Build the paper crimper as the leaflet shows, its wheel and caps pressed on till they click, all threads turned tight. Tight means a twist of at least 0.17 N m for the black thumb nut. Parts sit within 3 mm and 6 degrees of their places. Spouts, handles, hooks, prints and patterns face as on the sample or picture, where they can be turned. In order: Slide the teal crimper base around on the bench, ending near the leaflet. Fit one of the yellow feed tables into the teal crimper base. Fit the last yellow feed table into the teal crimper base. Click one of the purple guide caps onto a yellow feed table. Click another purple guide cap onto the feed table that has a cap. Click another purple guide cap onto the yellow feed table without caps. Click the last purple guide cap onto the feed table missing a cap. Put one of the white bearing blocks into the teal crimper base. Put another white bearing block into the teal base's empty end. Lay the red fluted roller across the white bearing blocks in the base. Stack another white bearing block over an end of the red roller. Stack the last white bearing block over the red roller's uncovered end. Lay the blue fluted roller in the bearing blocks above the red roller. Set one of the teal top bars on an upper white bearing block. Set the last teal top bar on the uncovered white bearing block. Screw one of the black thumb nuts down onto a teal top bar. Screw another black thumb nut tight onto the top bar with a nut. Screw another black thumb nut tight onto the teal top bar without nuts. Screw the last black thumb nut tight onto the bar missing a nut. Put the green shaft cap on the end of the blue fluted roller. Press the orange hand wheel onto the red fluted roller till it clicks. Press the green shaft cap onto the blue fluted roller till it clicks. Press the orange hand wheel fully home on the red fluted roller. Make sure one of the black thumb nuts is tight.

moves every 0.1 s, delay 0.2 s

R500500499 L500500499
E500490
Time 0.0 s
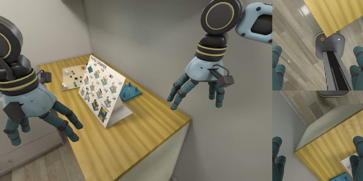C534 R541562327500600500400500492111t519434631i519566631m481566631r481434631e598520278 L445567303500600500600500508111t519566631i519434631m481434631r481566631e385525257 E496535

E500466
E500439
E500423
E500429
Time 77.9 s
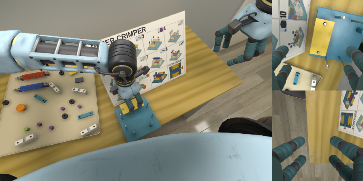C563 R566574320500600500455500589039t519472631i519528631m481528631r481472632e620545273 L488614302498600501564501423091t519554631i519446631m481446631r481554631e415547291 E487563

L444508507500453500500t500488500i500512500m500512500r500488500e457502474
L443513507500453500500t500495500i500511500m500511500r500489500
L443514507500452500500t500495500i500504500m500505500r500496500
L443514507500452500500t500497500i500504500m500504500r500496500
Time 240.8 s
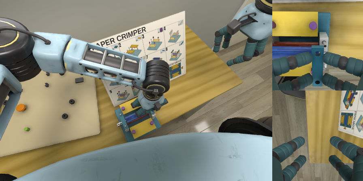C563 R566574320500600500455500589039t519472631i519528631m481528631r481472632e620545273 L510625296500600500590500544012t519514608i519486608m481486608r481514608e437548295 E487563

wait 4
L498499499
hold
hold
hold
L504502501
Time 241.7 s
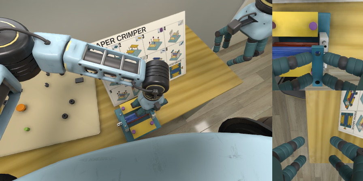C563 R566574320500600500455500589039t519472631i519528631m481528631r481472632e620545273 L510626296500600500590500544012t519514608i519486608m481486608r481514608e437548295 E487563

L509504504
L509507503
L506509502
L502509500
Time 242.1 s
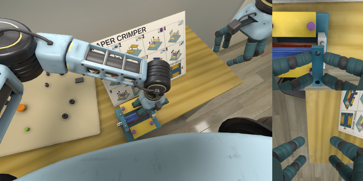C563 R566574320500600500455500589039t519472631i519528631m481528631r481472632e620545273 L512626297500600500590500544012t519514608i519486608m481486608r481514608e438548295 E487563

L500508499
L499508499
L499508499
L499509499
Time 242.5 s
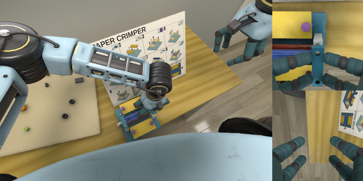C563 R566574320500600500455500589039t519472631i519528631m481528631r481472632e620545273 L513629297500600500590500544012t519514608i519486608m481486608r481514608e440550295 E487563

L499510499
L499511499
L499511499
L499508499
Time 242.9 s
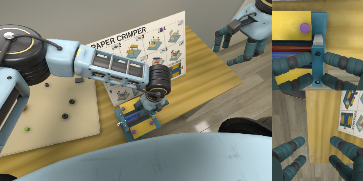C563 R566575320500600500455500589039t519472631i519528631m481528631r481472632e620545273 L513632297500600500590500544012t519514608i519486608m481486608r481514608e440552295 E487563

hold
hold
hold
hold
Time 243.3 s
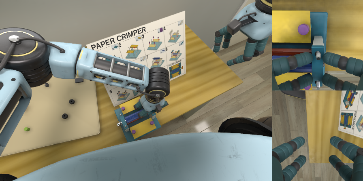C563 R566575320500600500455500589039t519472631i519528631m481528631r481472632e620545273 L513635297500600500590500544012t519514608i519486608m481486608r481514608e441553295 E487563

Li500501499m500501499r500499499
Lt500499500i500499500m500499500r500499500
Lt500502500i500498500m500498500r500502500
Lt500504500i500497500m500497500r500504500
L499500498r500503500
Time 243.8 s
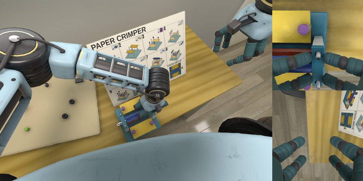C563 R566575320500600500455500589039t519472631i519528631m481528631r481472632e620545273 L513635297500600500590500544013t519514608i519485608m481485608r481514608e441553295 E487563

Lr500502500
Li500499500m500499500r500501500
Lt500501501i500499501m500499501r500501501
L500494499
L499484499
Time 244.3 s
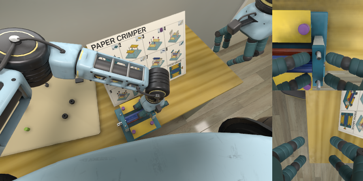C563 R566574320500600500455500589039t519472631i519528631m481528631r481472632e620545273 L513635297500600500590500544019t519518608i519482608m481482608r481518608e441553295 E487563

L499471499i500499500m500499500r500501500
L499460499
L499461499
L499472499
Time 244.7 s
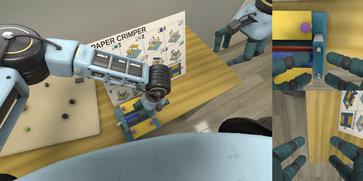C563 R566575320500600500455500589039t519472631i519528631m481528631r481472632e620545273 L513630297500600500590500544021t519519609i519481609m481481609r481519609e440551295 E487563

hold
hold
hold
hold
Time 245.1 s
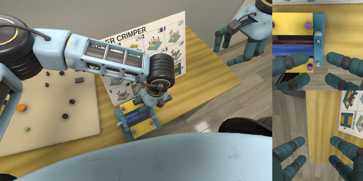C563 R566574320500600500455500589039t519472631i519528631m481528631r481472632e620545273 L513621297500600500590500544021t519519609i519481609m481481609r481519609e439547295 E487563

hold
Lt500506507i500495507m500495507r500505507
Lt500519518i500480519m500480519r500520519
Lt500534521i500464522m500464522r500536522
Lt500538514i500463516m500463516r500537516
Lt500526505i500470505m500470505r500530505
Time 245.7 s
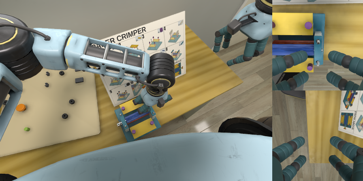C563 R566574320500600500455500589039t519472631i519528631m481528631r481472632e620545273 L513621297500600500590500544034t519526618i519475616m481475616r481525616e439546295 E487563

Lt500515500
hold
hold
L488491498500494500500t500494500i500506500m500506500r500494500
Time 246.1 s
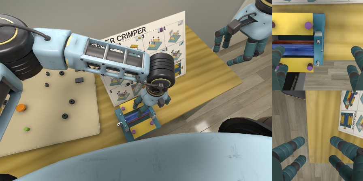C563 R566574320500600500455500589039t519472631i519528631m481528631r481472632e620545273 L513621297500600500590500544107t519562632i519439632m481439632r481561632e439546295 E487563

L475483497499488499500t500488500i500512500m500512500r500488500
L457484495499481499500i500512500m500512500r500488500
L443492494499478499500t500490500i500511500m500511500r500489500
L434501493499475500500t500489500i500511500m500511500r500489500
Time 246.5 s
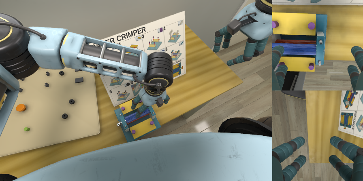C563 R566575320500600500455500589039t519472631i519528631m481528631r481472632e620545273 L510619297500600500588500548104t519560632i519440631m481440631r481560631e435545295 E487563

L429506493499474500500t500489500i500511500m500511500r500489500
L428509492499473500500t500490500i500511500m500511500r500489500
L428510492499473500500t500489500i500511500m500511500r500489500e435499468
L428511491499474500500t500489500i500511500m500511500r500489500e437499462
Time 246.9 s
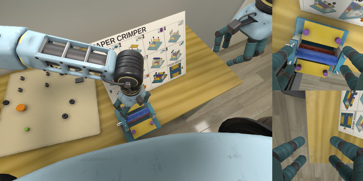C563 R566574320500600500455500589039t519472631i519528631m481528631r481472632e620545273 L492618295502600499574499568076t519546632i519453631m481454631r481547631e418543291 E487563

L428510491499474500500t500489500i500511500m500511500r500489500e440499456
L428510492499474500500t500488500i500512500m500512500r500488500e441502449
L428511493499473499500t500497499i500504499m500504499r500496499e445502443
L428511498499473499500t500494498i500510498m500510498r500490498e452506440
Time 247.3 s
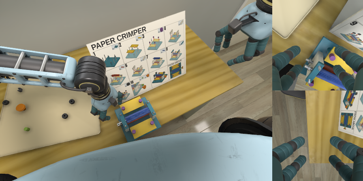C563 R566574320500600500455500589039t519472631i519528631m481528631r481472632e620545273 L470621293503600500552499586051t519533632i519466632m481466632r481534632e397542280 E487563

L429511505499473499500t500497499i500503499m500503499r500497499e460507441
L434512517499473500500t500494499i500507499m500507499r500493499e471508452
L439512530499473500500t500500501i500501500m500501500r500499500e483507468
L447512543500473500500t500497500i500507499m500507499r500493499e493504486
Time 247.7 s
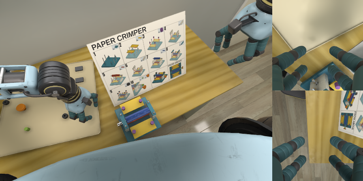C563 R566574320500600500455500589039t519472631i519528631m481528631r481472632e620545273 L449624293505600499526499597034t519526630i519475630m481475630r481525630e381544262 E487563

L454511552500473500500t500501501i500499501m500499501r500501501
L459511557500474500500i500498501m500498501r500502501
L462510560501474500500
L463510561501474500500
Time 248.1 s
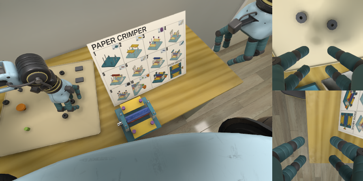C563 R566574321500600500455500589039t519472631i519528631m481528631r481472632e621545273 L432628304506600500497501600028t519523631i519479630m481479630r481521630e377545255 E487563

L463510562501473500500
L463510562501473499500
L464510562502473499500
L464510562502473499500e526512534
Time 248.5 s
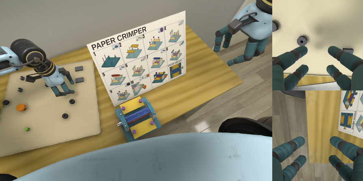C563 R566574320500600500455500589039t519472631i519528631m481528631r481472632e620545273 L420631323506600501470501595032t519524631i519476631m481476631r481524631e380547261 E487563

L465510560502474500500
L468509555502476500500
L474507546502479500500
L482505531502485501500
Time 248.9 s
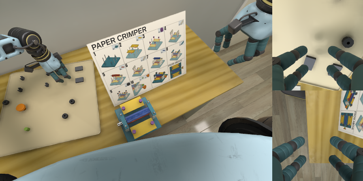C563 R566574320500600500455500589039t519472631i519528631m481528631r481472632e621545273 L409634342507600503444502583032t519524631i519476631m481476631r481524631e388551271 E487563

L489503518
L495501508
hold
L499500500501500500500
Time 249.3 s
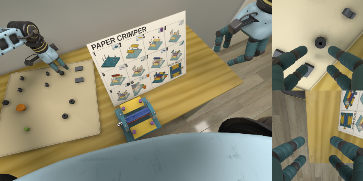C563 R566574320500600500455500589039t519472631i519528631m481528631r481472632e621545273 L402636353506600505430501571032t519524631i519476631m481476631r481524631e396555278 E487563

hold
hold
hold
L500499499
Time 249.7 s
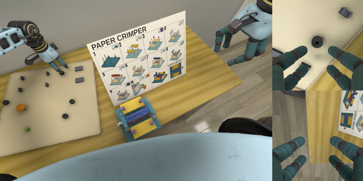C563 R566574320500600500455500589039t519472631i519528631m481528631r481472632e621545273 L401636354506600506429500571032t519524631i519476631m481476631r481524631e396556279 E487563

hold
L501503499
L501509499
L501516498
L501522498
L501522498
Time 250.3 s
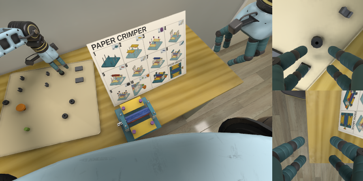C563 R566574320500600500455500589039t519472631i519528631m481528631r481472632e621545273 L401637355506600506429500571032t519524631i519476631m481476631r481524631e397556279 E487563

L501517498
L500510499t500495500i500505500m500505500r500495500
L500506499
Lt500495500i500505500m500505500r500495500
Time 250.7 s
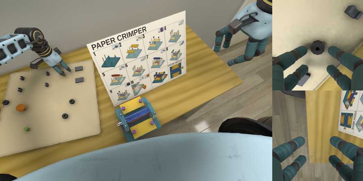C563 R566574320500600500455500589039t519472631i519528631m481528631r481472632e621545273 L402644354506600506429500571032t519524631i519476631m481476631r481524631e399560280 E487563

Lt500495500i500505500m500505500r500495500
Lt500498499i500502499m500502499r500498499
Lt500494498i500507498m500507498r500493498
Lt500491497i500511496m500511496r500489496
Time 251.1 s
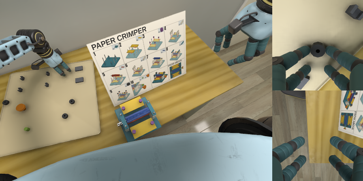C563 R566574320500600500455500589039t519472631i519528631m481528631r481472632e620545273 L402645355506600506429500571023t519520631i519481631m481481631r481519631e399561280 E487563

Lt500490497i500513496m500511496r500489496
L500500498m500508497r500492497
L501494497i500513496
L502482496
